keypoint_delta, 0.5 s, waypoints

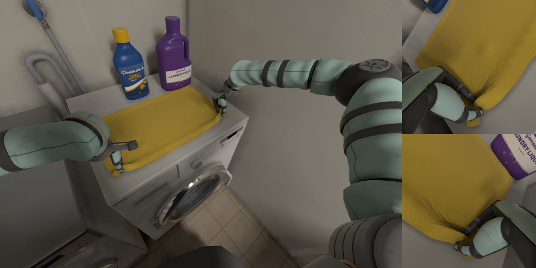R 113 426 494, 18 96 -22, -61 28 74, 3, tips 13 26 105, 14 45 105, 5 37 62. L -212 425 224, 12 96 -25, 41 -28 -87, 2, tips 13 -26 105, 14 -45 105, 5 -37 62. Base. Head -20 38. Camera 1291, 5 75 65, 100 -7 0

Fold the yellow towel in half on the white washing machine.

R498490502507495492513494485t500504500i501495499m500500500 L501489503504496491507495483t501489497i501507498m500500499 B500500500
